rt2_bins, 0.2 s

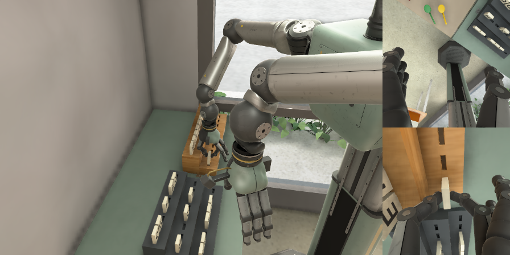R 325 -437 880, -1 -1 -100, -88 48 1, 6, tips 0 -13 144, 23 79 145, 0 11 146, -23 77 145. L 478 164 1250, 0 0 -100, 0 -100 0, 126, tips 0 76 145, 23 -74 147, 0 -74 147, -23 -74 147. Base. Camera 712 567 1796, -24 -78 -58, -95 31 -2

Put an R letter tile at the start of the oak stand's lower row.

0 128 128 123 128 128 128 255 128 128 128 128 128 128 128 128 128 128 128 128 128 128 128 128 128 128 0 128 128 128 128 128 128 128 128 128 128 128 128 128 128 128
